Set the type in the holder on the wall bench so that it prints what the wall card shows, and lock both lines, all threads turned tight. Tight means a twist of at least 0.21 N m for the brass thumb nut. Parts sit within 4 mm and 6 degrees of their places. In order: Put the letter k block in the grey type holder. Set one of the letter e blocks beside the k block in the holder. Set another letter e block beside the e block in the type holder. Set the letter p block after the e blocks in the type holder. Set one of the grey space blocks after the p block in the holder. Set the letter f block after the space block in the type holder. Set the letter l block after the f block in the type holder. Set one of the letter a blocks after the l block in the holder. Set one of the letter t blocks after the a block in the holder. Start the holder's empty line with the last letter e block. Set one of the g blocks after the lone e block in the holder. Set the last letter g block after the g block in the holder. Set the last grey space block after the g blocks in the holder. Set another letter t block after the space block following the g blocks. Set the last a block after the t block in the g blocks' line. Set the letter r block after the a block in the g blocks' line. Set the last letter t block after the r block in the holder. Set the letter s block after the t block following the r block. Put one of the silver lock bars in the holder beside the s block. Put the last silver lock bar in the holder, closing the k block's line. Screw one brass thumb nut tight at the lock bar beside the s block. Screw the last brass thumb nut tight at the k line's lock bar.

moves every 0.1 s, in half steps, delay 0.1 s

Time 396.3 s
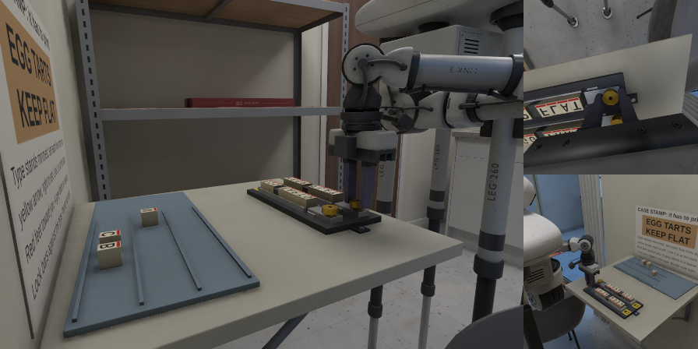C511 R541543387500600501538500408027e627496365

R502500501500590500500
R502500501500554500500
R500500500500522500500
hold
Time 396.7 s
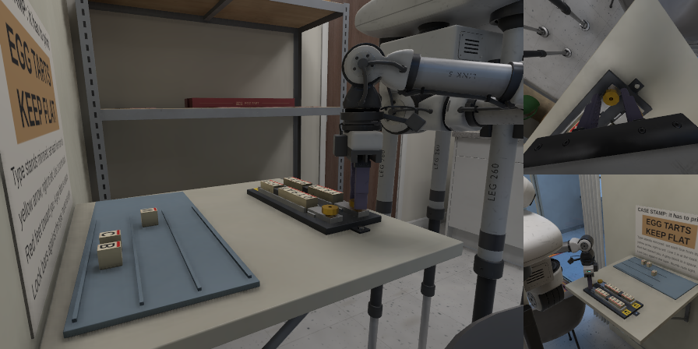C511 R541543387501600500486501401035e626501365

hold
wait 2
R500500500500470500500
R500500500500438500500
R500500500500406500500
